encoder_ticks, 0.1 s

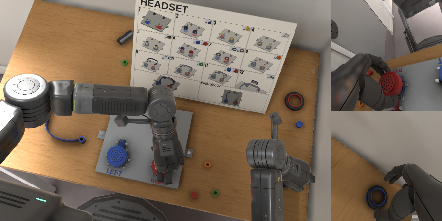R joints 0 35 2 113 -2 -112 89, 334 -466 45, 0 0 -100, 0 -100 0, 68, tips 14 5 124, 23 88 126, 7 89 125, -10 40 66, -21 39 60. L joints 65 -2 -91 74 102 -78 -87, 285 -128 44, -1 -1 -100, 93 37 -1, 50, tips 15 -14 124, 24 -79 125, 6 -79 125, -10 -42 56, -22 -42 51. Torso joints 302. Base. Camera 55 -177 1083, 35 7 -93, 21 -98 1
2046,2448,2066,3338,2025,779,3057,68,14,5,124,23,88,126,7,89,125,-10,40,66,-21,39,60,2790,2020,1010,2890,3209,1161,1064,50,15,-14,124,24,-79,125,6,-79,125,-10,-42,56,-22,-42,51,302,0,0,2048

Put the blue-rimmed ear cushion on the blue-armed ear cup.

2046,2448,2067,3338,2026,780,3057,69,15,5,124,23,88,126,7,89,125,-10,40,66,-21,39,60,2788,2028,1012,2900,3205,1173,1085,35,15,-24,123,23,-74,125,6,-74,124,-11,-42,56,-21,-42,51,302,0,0,2048
